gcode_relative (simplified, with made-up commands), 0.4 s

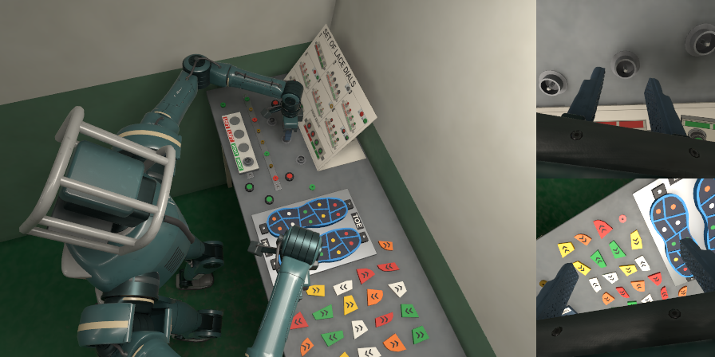R 404 -104 308, 0 0 -100, 0 100 0, 110. L 447 458 57, 0 1 -100, 0 100 1, 44. Base. Camera 317 -295 1156, 4 45 -89, 100 -4 3

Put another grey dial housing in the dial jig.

T2 G91 G1 X0.8 Y0.8 Z-26.2 A0.0 B0.0 C0.0 S37.0
